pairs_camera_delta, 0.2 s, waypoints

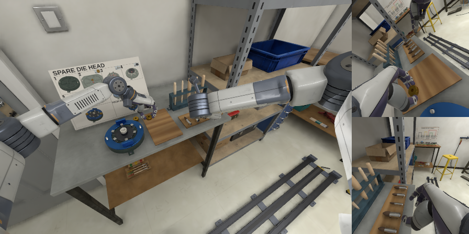R 135 -25 629, -18 23 96, 95 -21 22, 28, tips 15 17 124, 15 77 125, 6 44 74, -10 40 66, -21 39 59. L -135 -5 675, 0 73 69, -89 32 -34, 23, tips 15 -25 124, 24 -64 125, 6 -63 125, -10 -41 57, -22 -41 51. Base. Head 0 43. Camera 1380, 0 -73 -68

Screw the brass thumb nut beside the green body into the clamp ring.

R: position x=-1 y=+0 z=-1 rotation rx=-0.2 ry=+0.6 rz=+0.5 grip=-1 thumb thumb_x=+0 thumb_y=+0 thumb_z=+0 index index_x=+0 index_y=+0 index_z=+0 middle middle_x=+0 middle_y=+0 middle_z=-1 ring ring_x=+0 ring_y=+0 ring_z=+0 little little_x=+0 little_y=+0 little_z=+0 | L: position x=-92 y=+29 z=-54 rotation rx=-0.1 ry=+0.1 rz=+0.1 grip=-16 thumb thumb_x=+1 thumb_y=-12 thumb_z=-3 index index_x=-1 index_y=+7 index_z=-2 middle middle_x=-1 middle_y=+6 middle_z=-2 ring ring_x=+0 ring_y=-1 ring_z=-1 little little_x=+0 little_y=+0 little_z=+0 | base forward=+0 left=+1 turn_left=+0.0 | head pan=-0.1 tilt=+0.0
